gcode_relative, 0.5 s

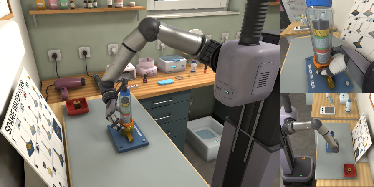R 467 -129 72, -51 54 -67, 72 69 1, 52, tips 13 6 105, 20 71 105, 5 70 105, -8 34 52. Base. Camera 652 501 533, -33 -83 -45, -93 37 -1

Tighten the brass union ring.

G91 G1 X-2.3 Y0.0 Z0.9 A0.1 B0.2 C-48.5 S36.7
M100 (middle) 0.4 0.9 0.8
M100 (ring) 0.0 0.0 -1.3
